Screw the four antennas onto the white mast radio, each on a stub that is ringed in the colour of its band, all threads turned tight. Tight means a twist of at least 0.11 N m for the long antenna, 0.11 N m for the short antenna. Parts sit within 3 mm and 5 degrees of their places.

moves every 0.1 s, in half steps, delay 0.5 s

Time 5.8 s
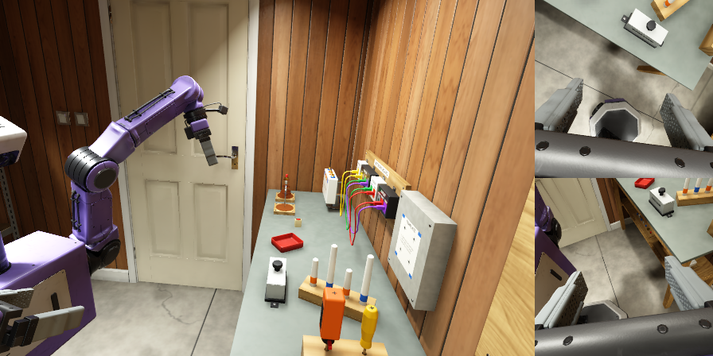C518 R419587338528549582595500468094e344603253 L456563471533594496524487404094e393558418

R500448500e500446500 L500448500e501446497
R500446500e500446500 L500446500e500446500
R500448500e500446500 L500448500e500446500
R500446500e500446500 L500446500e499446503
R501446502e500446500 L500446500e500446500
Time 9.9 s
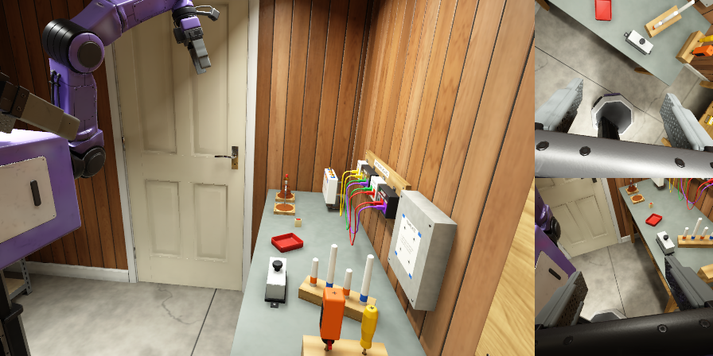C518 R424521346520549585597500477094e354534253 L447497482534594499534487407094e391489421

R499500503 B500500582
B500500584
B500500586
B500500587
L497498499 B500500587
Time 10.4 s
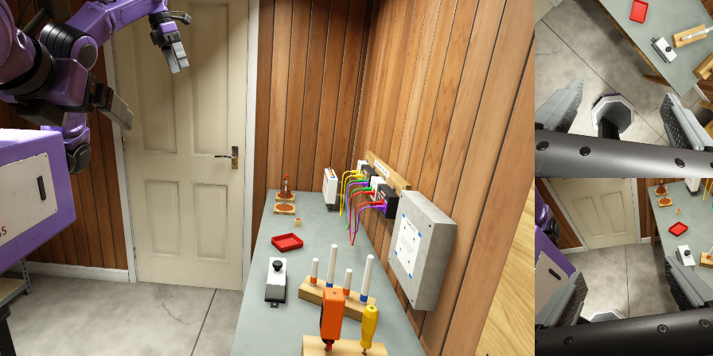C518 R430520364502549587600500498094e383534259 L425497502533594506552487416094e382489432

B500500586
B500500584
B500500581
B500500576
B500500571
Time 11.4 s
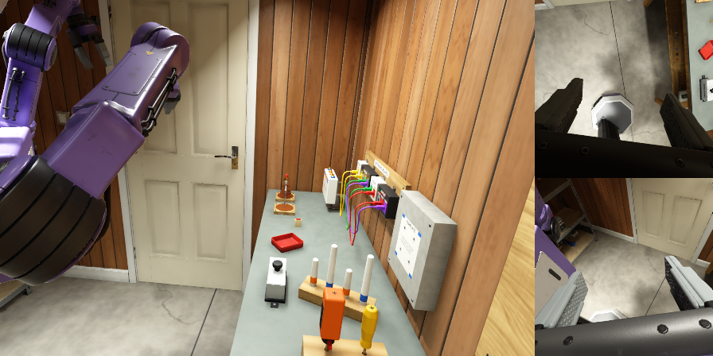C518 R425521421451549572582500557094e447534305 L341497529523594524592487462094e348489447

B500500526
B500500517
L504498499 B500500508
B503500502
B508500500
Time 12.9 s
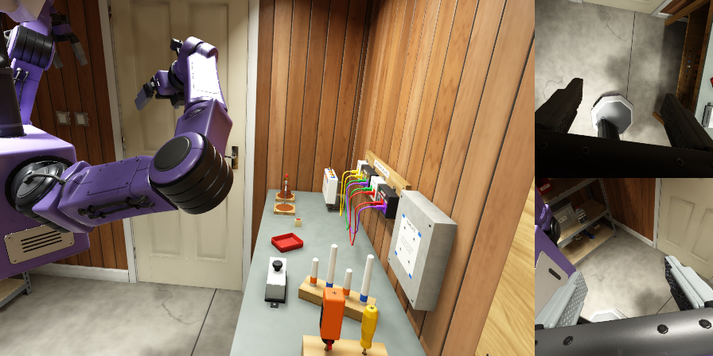C518 R425520450436549558567500574094e473534345 L318497537517594529598487484094e341489456

B572500500
B574500500
B576500499
B577500499
B577500500
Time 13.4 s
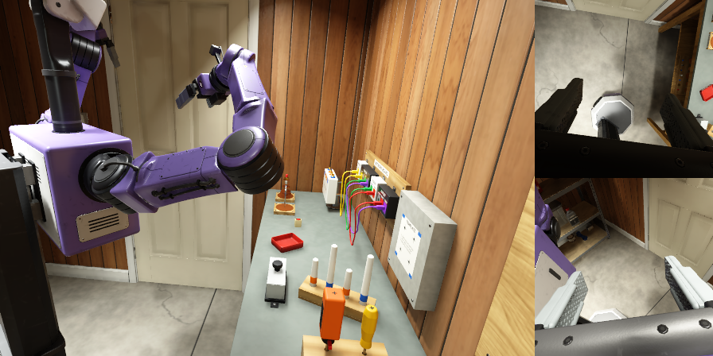C518 R443520471436549559567500574094e492534367 L336496557517594529598487484094e360489479

B576500500
B574500500
B571500499
B568500500
B565500500
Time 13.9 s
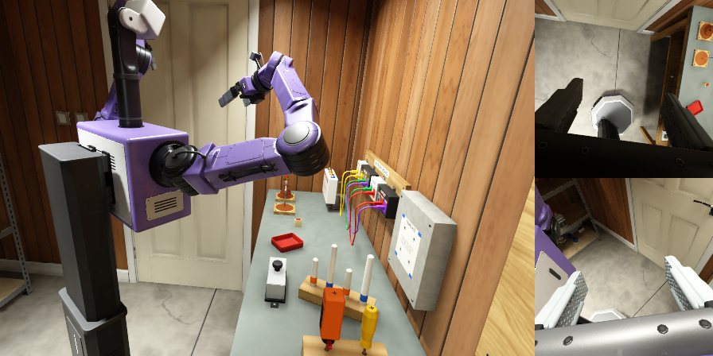C518 R471520503436549559567500574094e517534396 L364497589517594529598487484094e385489508

B561500500
B556500500
B550500500
B544500500
B537500499
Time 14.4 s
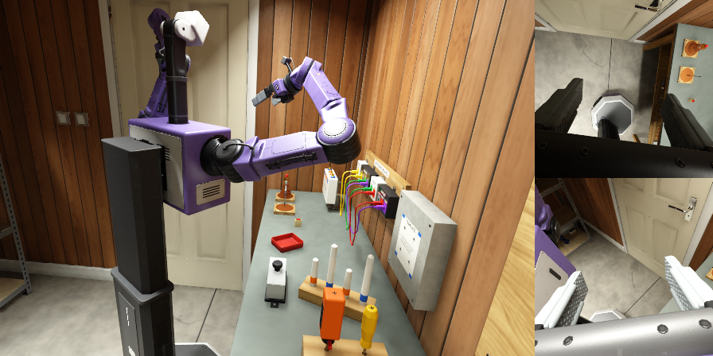C518 R493521528436549558567500574094e541534424 L386497615517594529598487484094e410489536

B530500499
B523500500
B516500500
B508500500
B502500498
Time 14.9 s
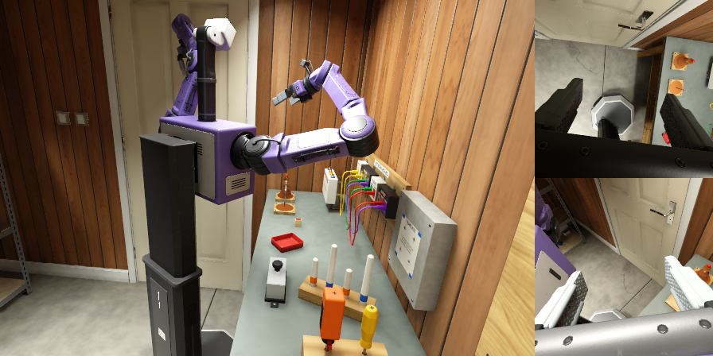C518 R513521551435549558567500574094e560534445 L406497638517594529598488484094e428489557

B500500493
B500500484
B500500475
L507502502 B500500467
B500500460
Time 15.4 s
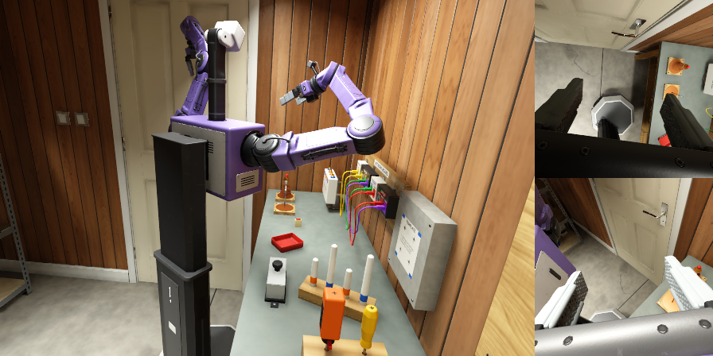C518 R519521558436549559567500574094e567534453 L412497645517594529598488484094e436489565

L504500499 B500500452
R499498496 B500500445
L499498498 B500500439
B500500434
R502500499 B500500428
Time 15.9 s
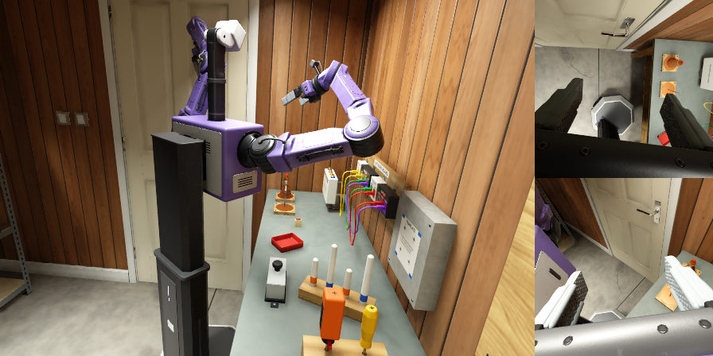C518 R522521552440549563573500569094e563534445 L423497646519594528596487476094e439489565

B500500423
L502500499 B500500420
B500500417
B500500414
R497500499 B500500412
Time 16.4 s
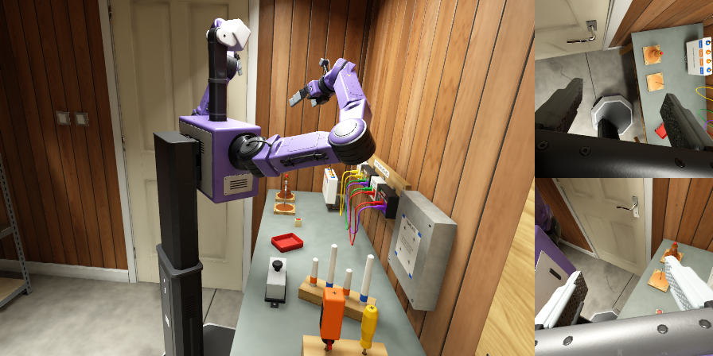C518 R530520534455549575586500552094e549534423 L453497647525594523589487457094e452489565

B500500412
B500500412
B500500412
B500500414
B500500416
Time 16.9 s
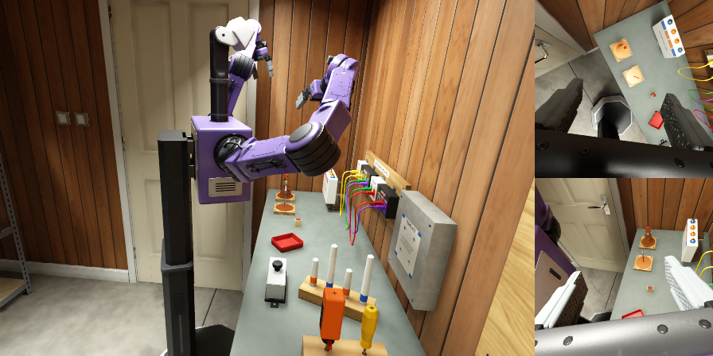C518 R535520507479549584597500525094e521534396 L495497638530594515573487432094e469489560

B500500420
B500500423
B500500428
B500500433
B500500439
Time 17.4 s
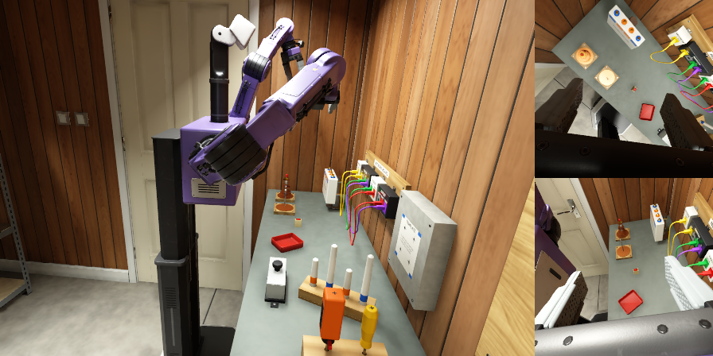C518 R532520481503549587600500497094e484535377 L530497619533594506551487415094e485489550

B500500446
R501500502 L499500503 B500500453
B500500460
B500500467
L499500503 B500500475
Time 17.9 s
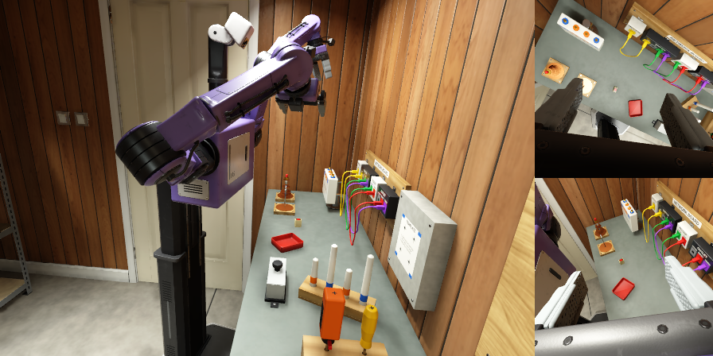C518 R522520457528549582595500468094e449535371 L559497589533594496524487404094e496489537

L499500503 B500500483
R501500502 L499500504
L499500504
hold
hold
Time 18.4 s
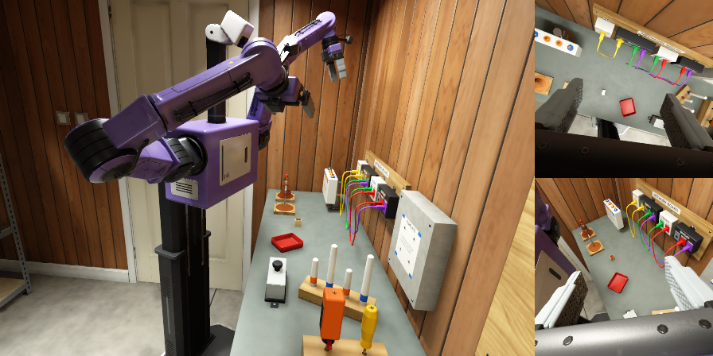C518 R514520446539549578589500455094e427534372 L570497572532594492510488401094e500489528

hold
R500500500
hold
hold
hold
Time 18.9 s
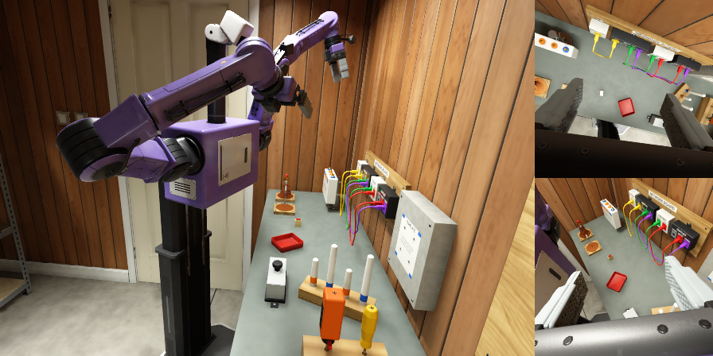C518 R513521444542549576588500452094e423534373 L572497569532594490507487401094e501489526

R491500492 L501516504499494503500
R485500486 L500530506498490505500
R484500484 L499530504498490505500e500502494
L499518503499494504500e487496505
R491500492 L501514502499494503494e482492510
R473500477 L501546510499484509500e486496503
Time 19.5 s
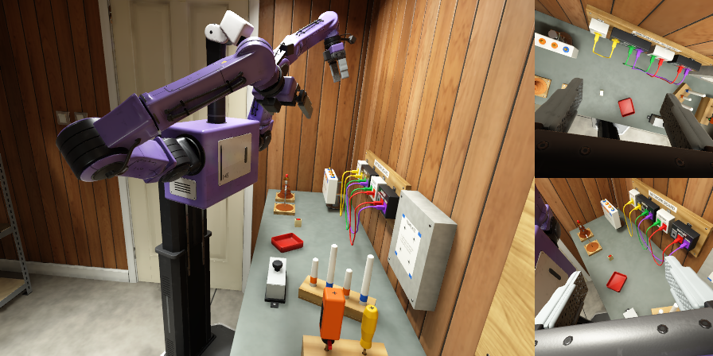C518 R513521444542549576588500452094e423534372 L572497569532594490508487401094e501489526

R448500454 L504588518497472516488e490500495
R425498429 L503626522494460521500e490500495
R408498409 L503648522496454525495e500502494
R394500399 L504658524498452524500e516506490
R388500395 L505664526500452523495e538516481
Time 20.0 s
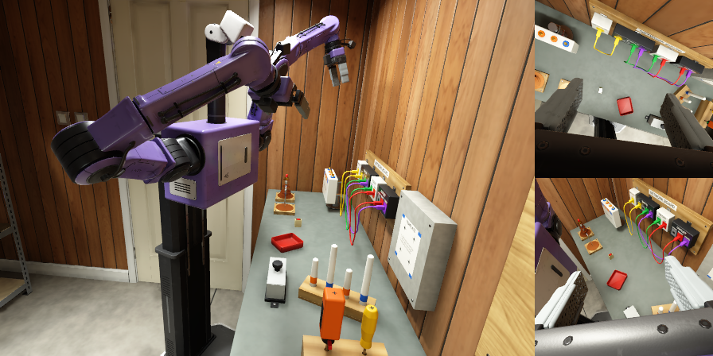C518 R511521442542549577588500452094e421536372 L572501569530595491513487402094e500489526

R390500396 L505664528501456521500e553524476
R397500402 L507664525502460518495e565530474
R406500412 L505664515504464518500e567534473
R420500426 L501664504503466516494
R441500444 L497662484505472513500e538520489
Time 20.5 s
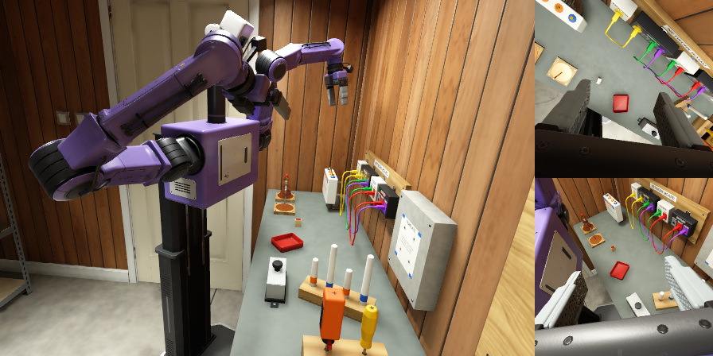C518 R496520428542549576588500452094e408546373 L573526573518598494541487410077e499489525

R460500463 L491656463503478509495e515502507
R478500480 L487646437e491484522
L483634415500498500496e477476531
L479616391497508497500e468474530
L476598373496514495497e465478527
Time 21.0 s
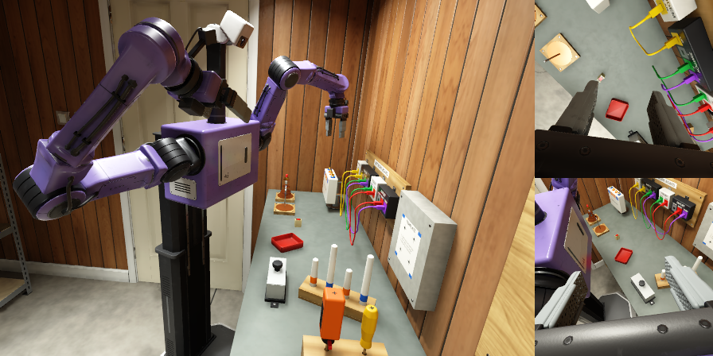C518 R475521408542549576588500452094e397557377 L574561578505600499566496425061e512495520

L471576360496520493500e462478524
R500500500 L468562350495522491500e464480523
L468546344493522492500e467482520
L467540342493522492496e477488514
L466534340494520494500e485494505
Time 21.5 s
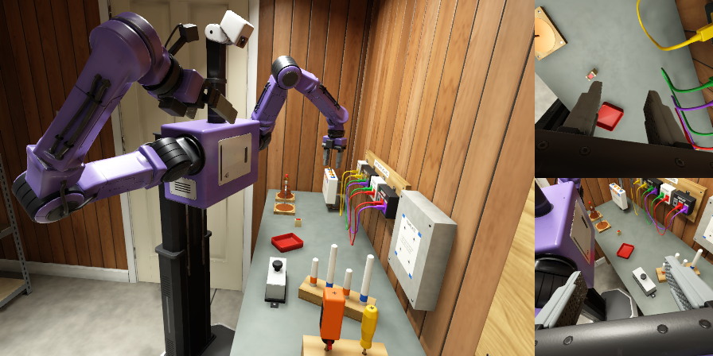C518 R469521403542549577588500452094e395558378 L571591564501600500572499431052e511493524

L466532340494520494500e493502492
L470530337494516494500e503506484
L473524336494514496497e514512478
L483514333e523516475
L492504334e528522469
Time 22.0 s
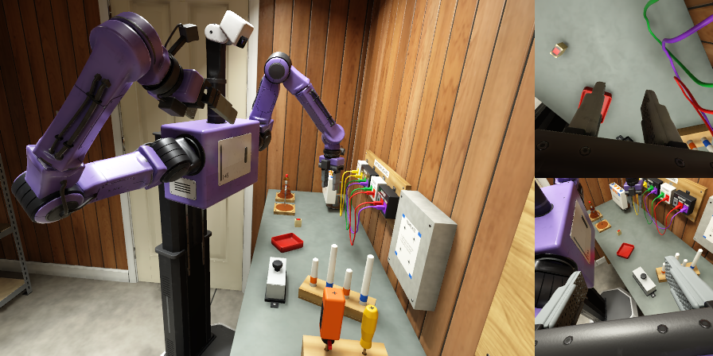C518 R469521403542549576588500452094e395558378 L565605534505600497561494421045e504490527

L504492334496494501500e534526465
L515482334497484503500e540532463
L525470337500474506500e550538462
L530464342501466508500e559548461
L533464343503456509500e567562456
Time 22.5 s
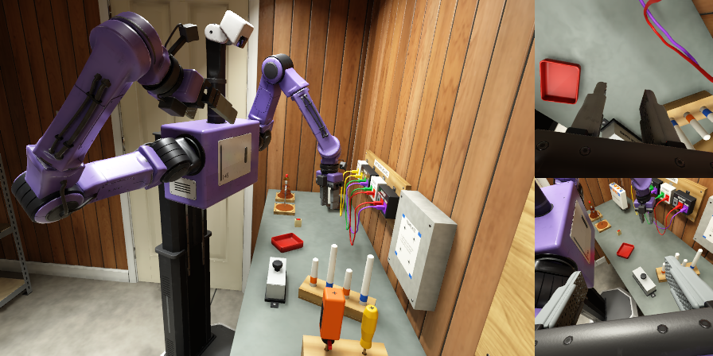C518 R469521403542549576588500452094e396558378 L558611500509599494551490415042e505491523

L527472345503450509500e570576451
L514492356505448509500e565590444
L499508374505450509500e553594444
L490518404504460507500e537582454
L488516434501472504500e524562466
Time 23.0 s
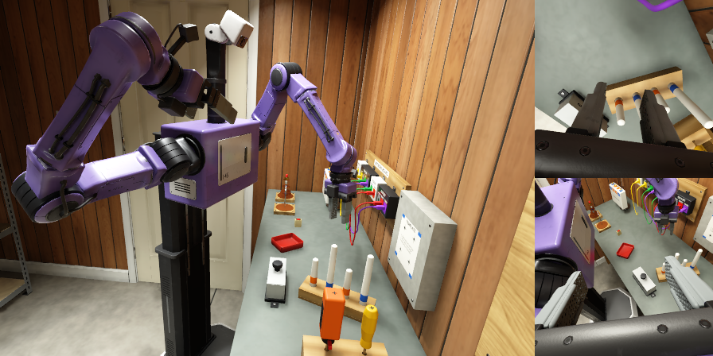C518 R469521403542549576588500452094e395558378 L560608469507600494559491420042e513498515

L492512465501484502500e513536483
hold
L499502498
hold
hold
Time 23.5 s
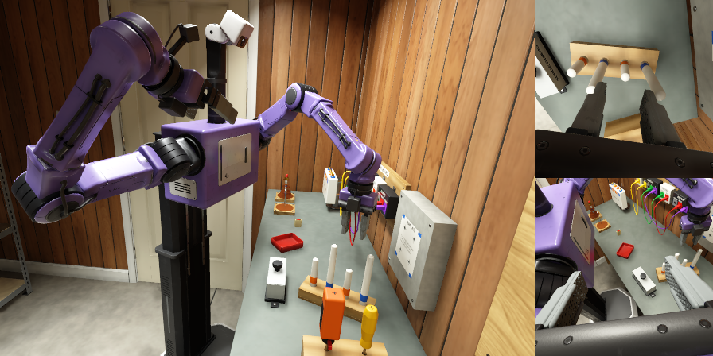C518 R469521403542549576588500452094e395558378 L563605438501600499583498444042e526516504

L501502502
L502510506e510504505
L503524509e520510510
L503548509e531524510
L504572507e533538504
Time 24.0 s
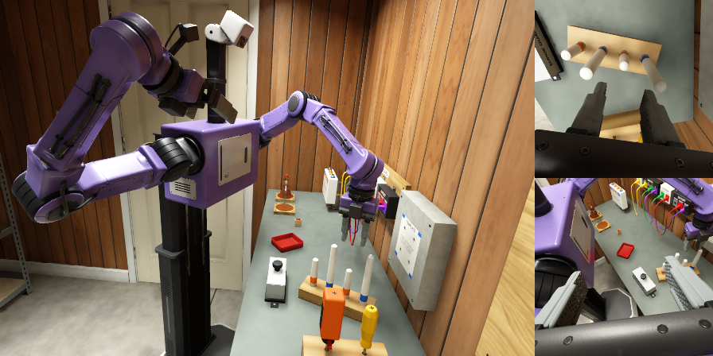C518 R469521403542549576588500452094e395558378 L562607432500600500588500453042e527520502

L501594504e535554498
L501602502e530560494
L500592500
L500576500
L500556500
L498540501
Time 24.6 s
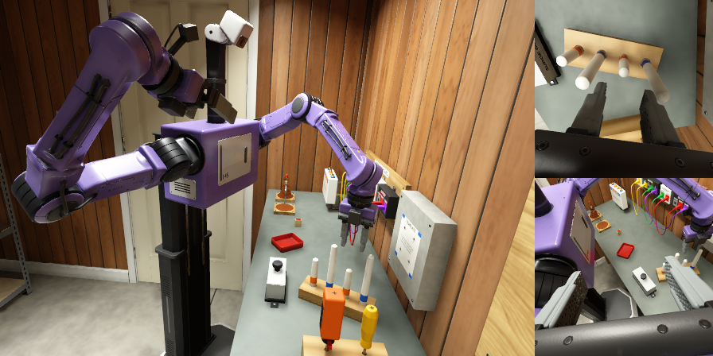C518 R469521403542549576588500452094e395558378 L562614433500600500588500452042e531524503

L500522500
L500510500
hold
L500500500500500500460
L500500500500500500460
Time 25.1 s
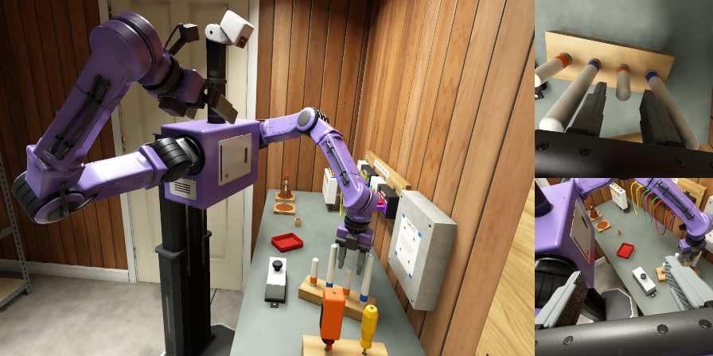C518 R469521403542549576588500452094e396558378 L563632434500600500588500452042e536535501

L500500500500500500462
hold
hold
hold
L501486502500492500500
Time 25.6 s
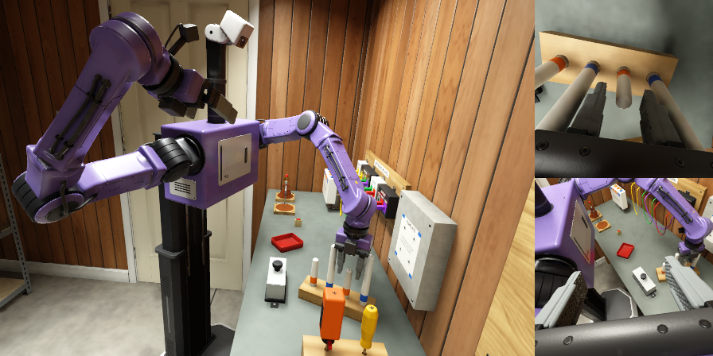C518 R469521403542549576588500452094e396558378 L562635434500600500588500452042e536537500

L501468502500480500500
L500436500500462500500e499462515
L500410500500446500500e494448521
L500382500500428500500
L501364502500416500500
L498350501501408502500
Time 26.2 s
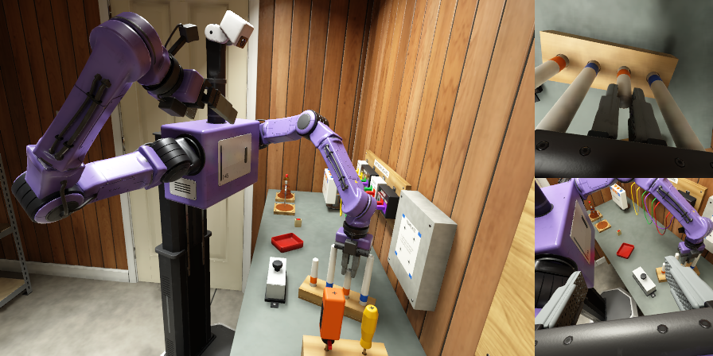C518 R469521403542549576588500452094e396558378 L562635434500600500588500453017e536536500

L496348501501404502500
L494352506499404503500e466436524
L489364517500404500500e469438532
L479388537500404500500
L465414558501404502500
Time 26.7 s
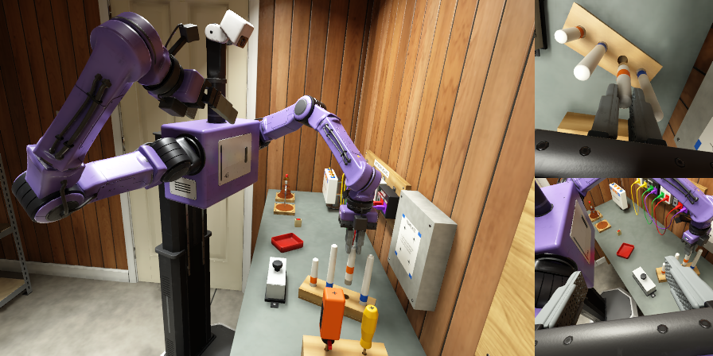C518 R469521403542549576588500452094e395558378 L563613434501600500600499498017e533525504

L447446586501404502500
L434470603501404502500e427412576
L430488611501412502500e433422582
L436496602501422502500e437438575
L449500581501442502500e448458558
